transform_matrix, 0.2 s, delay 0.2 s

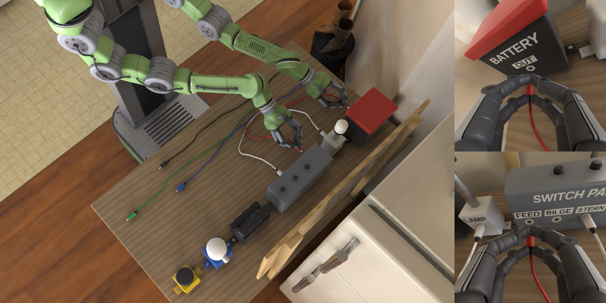R 680 141 65, 82 4 -57, -1 -100 -9, 0, tips 18 -4 145, 18 4 145, -18 9 147, -18 -9 146. L 679 379 62, 78 36 -51, 0 -82 -57, 0, tips 18 4 145, 18 -5 145, -18 -9 147, -18 9 147. Base. Camera 982 -426 1469, -29 25 -92, 68 74 -2
right matrix: 0.569 -0.011 0.822 0.680 -0.080 -0.996 0.042 0.141 0.818 -0.090 -0.568 0.065; gripper: 0.000; thumb: 0.018 -0.004 0.145; index: 0.018 0.004 0.145; middle: -0.018 0.009 0.147; ring: -0.018 -0.009 0.146
left matrix: 0.620 0.004 0.785 0.679 -0.446 -0.822 0.356 0.379 0.646 -0.570 -0.507 0.062; gripper: 0.000; thumb: 0.018 0.004 0.145; index: 0.018 -0.005 0.145; middle: -0.018 -0.009 0.147; ring: -0.018 0.009 0.147
base: 0.000 0.000 0.000

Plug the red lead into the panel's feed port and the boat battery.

right matrix: 0.565 -0.001 0.825 0.697 -0.074 -0.996 0.049 0.143 0.822 -0.089 -0.562 0.065; thumb: 0.018 0.025 0.124; index: 0.018 -0.037 0.111; middle: -0.018 -0.037 0.110; ring: -0.018 0.035 0.111
left matrix: 0.619 0.000 0.785 0.698 -0.447 -0.822 0.352 0.379 0.646 -0.569 -0.509 0.061; thumb: 0.018 -0.026 0.124; index: 0.018 0.036 0.111; middle: -0.018 0.037 0.110; ring: -0.018 -0.037 0.109
